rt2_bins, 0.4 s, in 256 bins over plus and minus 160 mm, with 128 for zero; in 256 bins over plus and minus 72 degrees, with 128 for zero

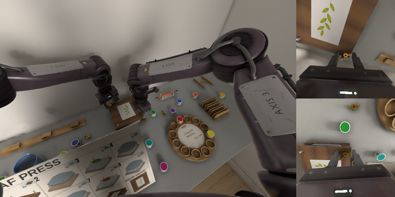R 510 9 71, 0 0 -100, -86 -51 0, 42. L 583 199 73, 11 9 -99, -63 78 0, 42. Base. Camera 137 -4 601, 67 -4 -74, -6 -100 0

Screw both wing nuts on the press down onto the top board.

0 128 128 128 129 128 220 158 128 128 128 119 137 218 158 128 128 128
